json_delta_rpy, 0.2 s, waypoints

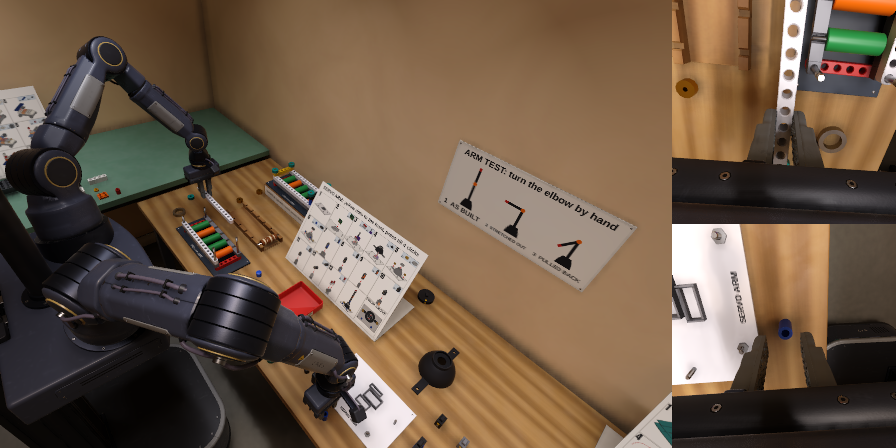R 360 -513 55, 0 0 -100, -100 -3 0, 30. L 468 325 108, 1 0 -100, -100 -4 -1, 14. Base. Camera 84 -747 930, 53 54 -65, 76 -64 10

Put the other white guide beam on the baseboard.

{"right": {"position": {"x": 0.3, "y": -0.1, "z": -0.1}}, "left": {"position": {"x": -13.2, "y": -42.4, "z": 24.5}, "rotation": {"roll": -0.1, "pitch": 0.2, "yaw": 0.0}, "grip": 0.00}}
